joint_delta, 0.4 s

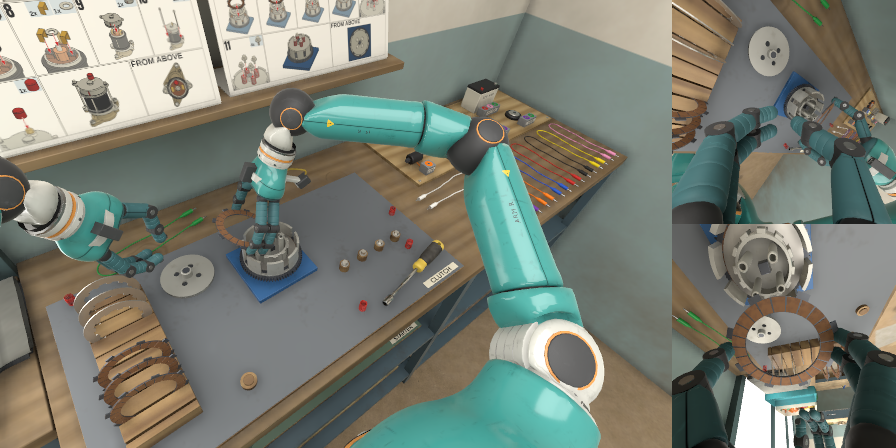R joints 138 61 -91 85 -54 71 61, 569 -51 180, 3 41 -91, -99 16 4, 106, tips 0 -64 145, 12 59 146, -12 59 147. L joints 130 73 -75 92 -59 73 -9, 567 108 230, 14 -51 -85, 47 -72 51, 14, tips 0 16 145, 12 -15 147, -12 -15 147. Torso joints 345. Base. Camera 130 133 692, 50 -47 -73, -60 -79 9

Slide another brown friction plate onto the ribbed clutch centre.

R554418403434428637611485t500504501i500498500m500496501 L559484415484433587783501t500500500i500500500m500500500
